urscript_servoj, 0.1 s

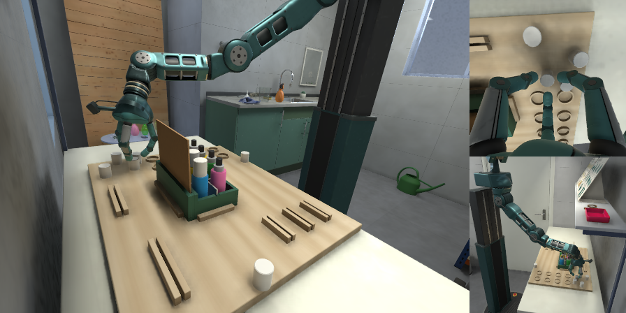R joints -3 45 42 39 -73 97, 643 95 929, 10 -2 -99, -22 -97 0, 38, tips 0 -27 152, 23 13 152, -24 14 152. Torso joints 790. Base. Camera 536 728 1158, -27 -89 -35, -96 27 8
servoj([-0.0583, 0.7855, 0.7276, 0.6762, -1.2685, 1.6899])
rq_move(189)
set_thumb([0.000, -0.027, 0.152])
set_index([0.023, 0.013, 0.152])
set_middle([-0.024, 0.014, 0.152])
set_torso([0.790])
set_base([0.000, 0.000, 0.0000])

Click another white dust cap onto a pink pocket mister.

servoj([-0.0588, 0.8101, 0.6517, 0.6868, -1.2242, 1.6815])
set_index([0.024, 0.013, 0.152])
